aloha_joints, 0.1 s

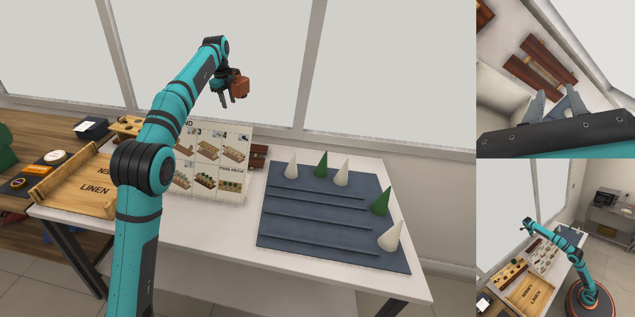R joints 1 26 55 -10 92 120, 924 -50 245, 12 -17 -98, 84 -51 19, 39. Camera -16 -319 700, 77 18 -61, 24 -97 1
[0.015, 0.450, 0.957, -0.168, 1.609, 2.089, 0.35]

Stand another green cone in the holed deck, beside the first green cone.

[0.071, 0.456, 0.944, -0.327, 1.640, 1.961, 0.35]
